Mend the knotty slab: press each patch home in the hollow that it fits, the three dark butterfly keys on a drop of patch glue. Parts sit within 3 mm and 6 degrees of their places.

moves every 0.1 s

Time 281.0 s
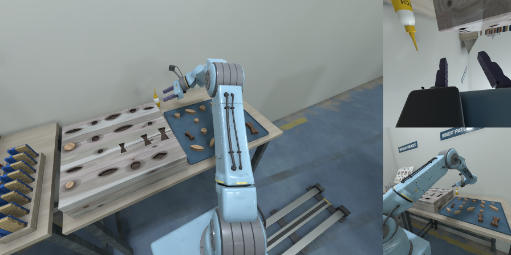C545 R465616431409540489513503401053e524560364

R522505548497513510500
R516511545498509508500
R503520537499506505500
R491527526500504503500
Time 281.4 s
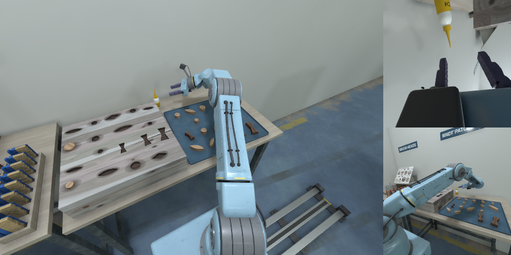C545 R472622451404528503497499400053e528577373

R481528514
R477526505
R480520501
R488513500
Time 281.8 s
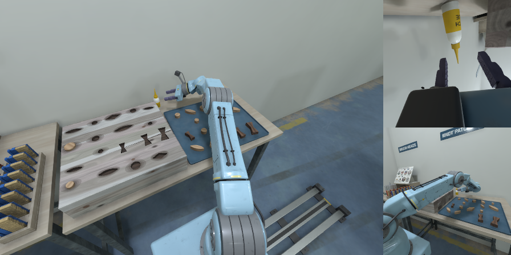C545 R465631454404528504496499400053e524588377

R495505500
hold
hold
hold
R497503500
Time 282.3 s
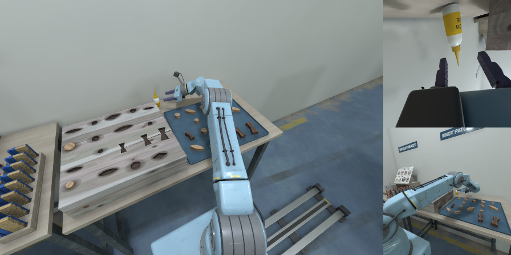C545 R463633454404528504496500400053e523589377

R494507500
R488513501
R484518502
R480520502
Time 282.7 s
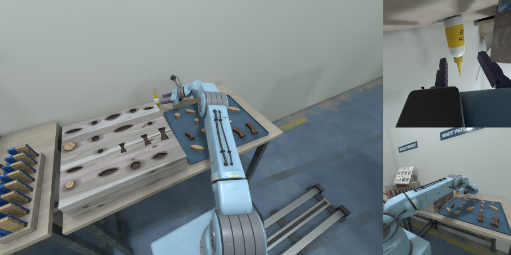C545 R459638455404528504496500400053e520593378

R479520502
R481515502
R483510501
R488506500
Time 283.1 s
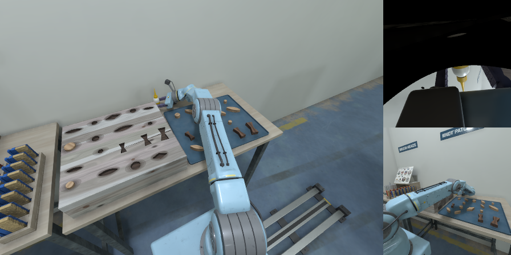C545 R450645455404528504496500400053e515601379

R493503500500500500490
R497501497
R499500494
hold
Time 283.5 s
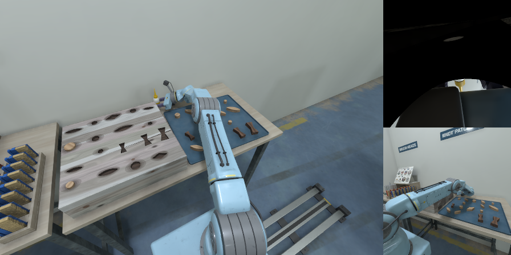C545 R448645454404528504496500400043e514600379

hold
hold
R500500500500500500460
R500500500500500500460
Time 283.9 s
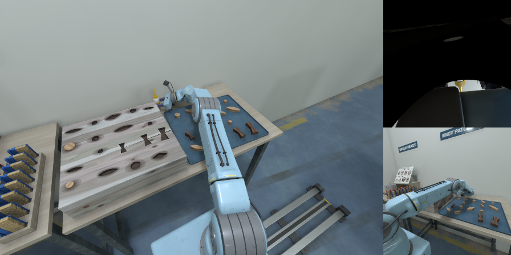C545 R449645454404528504496500400038e514600379

R500500500500500500460
R500500500500500500467
hold
hold
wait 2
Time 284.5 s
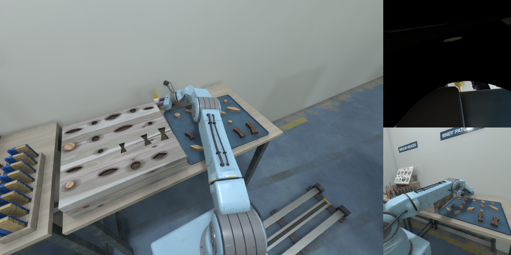C545 R449645454404528504496500400031e514600379

R500494500
R500485500
R501472500
R503462499
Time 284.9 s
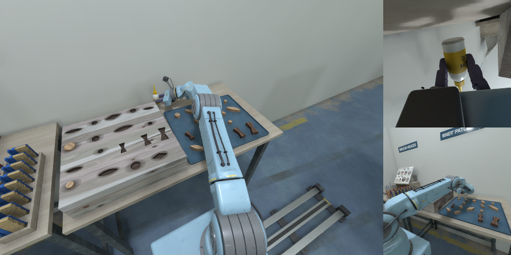C545 R449639454404528504496500400031e515595378

R508453498499499499500
R513449496496498498500
R516455487489494494500
R517462476483490490500
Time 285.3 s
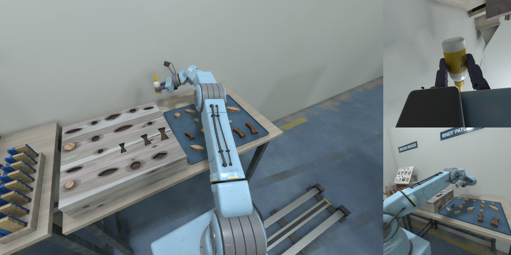C545 R455617450406534495501489401031e516583375

R517474466477488485500
R516483459472487480500
R514492455471488476500
R514497455473490474500
